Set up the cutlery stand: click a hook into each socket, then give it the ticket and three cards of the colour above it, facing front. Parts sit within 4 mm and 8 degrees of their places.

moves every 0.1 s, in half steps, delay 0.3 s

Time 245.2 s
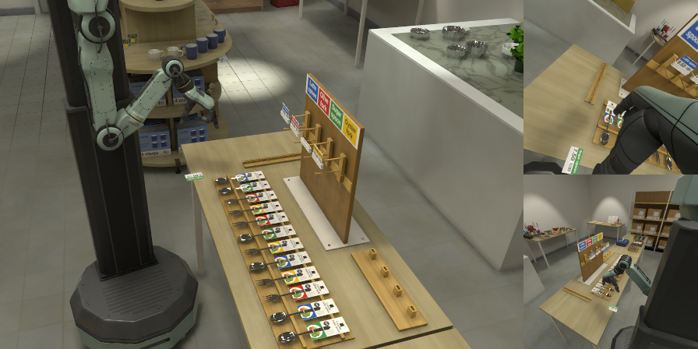C534 R443739697484599500598515509083t519487647i520625649m508553590r487549579e363731658

B511500496
B519500493
B526500490
B533500487
B539499484
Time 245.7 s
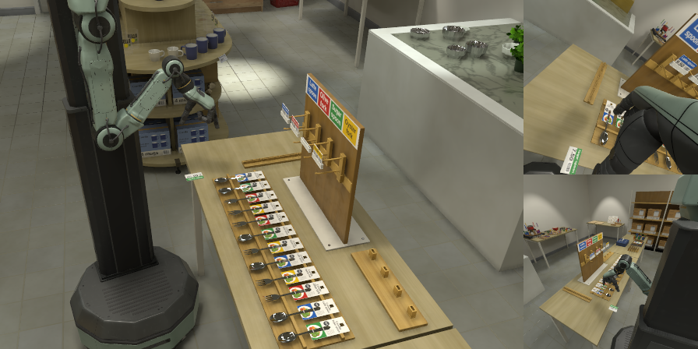C534 R444739695485599500598515509083t519487647i520625649m508553590r487549579e364731656

B544499482
B549499482
B554499481
B558499478
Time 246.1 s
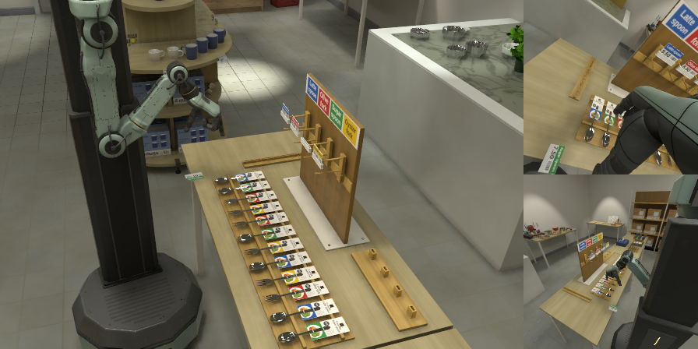C534 R451739678485599501599515505083t519487647i520625649m508553590r487549579e369731644

B561499477
B562499476
B562499476
B561499476
